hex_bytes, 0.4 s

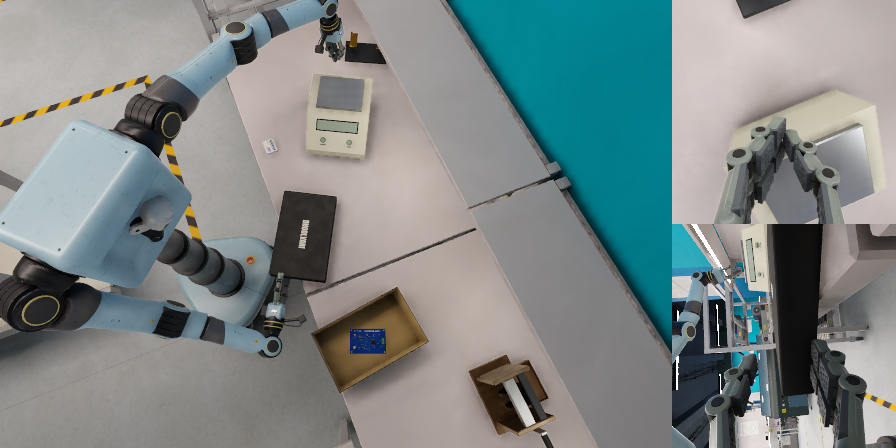R -197 1270 215, 12 11 99, -1 99 -10, 52. L 0 1115 1016, 18 98 -1, 86 -16 -48, 0. Camera 2103, -1 95 31, 100 1 0

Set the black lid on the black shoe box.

80188D82B800800800803800800800800800800FFF
